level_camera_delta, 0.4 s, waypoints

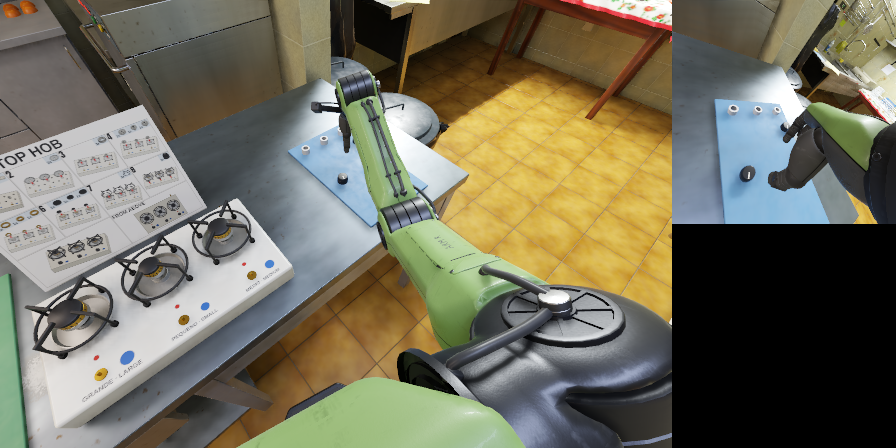R 30 504 642, 0 100 -1, 5 1 100, 34, tips 15 13 124, 15 80 125, 6 43 75, -10 40 66. Base. Head -26 54. Camera 672, 0 81 58, 100 0 0

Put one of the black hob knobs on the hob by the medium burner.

R491581502501494500494t500502500i500497500m500500499r500500501 E500500
